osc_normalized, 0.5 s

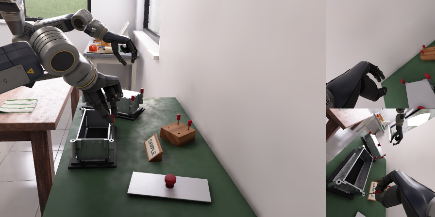R 428 -170 155, 41 1 -91, 24 96 12, 5, tips 15 35 124, 24 54 125, 6 58 125, -10 43 56, -22 42 51. L 508 270 204, 39 -5 -92, -92 11 -39, 20, tips 15 -29 125, 24 -64 126, 7 -64 126, -10 -40 66, -21 -39 60. Base. Camera 421 -765 426, 22 90 -38, 98 -20 8

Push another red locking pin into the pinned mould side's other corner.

[-0.003, 0.000, -0.117, 0.019, 0.031, 0.000, 1.00, 0.000, 0.000, 0.000, 0.000, 0.000, 0.000, 0.000, 0.000, 0.000, 0.000, 0.000, 0.000, 0.000, 0.000, 0.000, 0.000, 0.000, 0.000, 0.000, 0.000, 0.000, 0.59, 0.000, 0.000, 0.000, 0.000, 0.000, 0.000, 0.000, 0.000, 0.000, 0.000, 0.000, 0.000, 0.000, 0.000, 0.000, 0.000, 0.000, 0.000]
